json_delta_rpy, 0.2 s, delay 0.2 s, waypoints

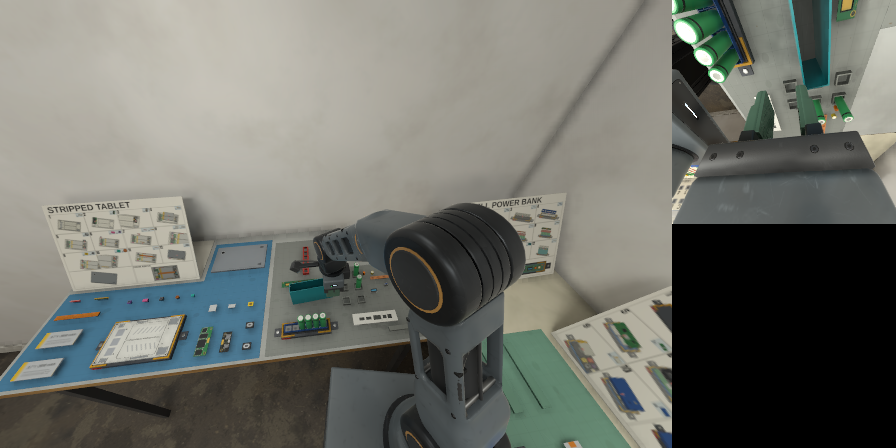R 377 211 932, 0 0 -100, 98 20 0, 30. Base. Camera 22 173 1530, 72 6 -69, 8 -100 0

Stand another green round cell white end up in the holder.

{"arm": {"position": {"x": 37.3, "y": -38.8, "z": -9.3}, "rotation": {"roll": -0.1, "pitch": 0.2, "yaw": 0.1}}}
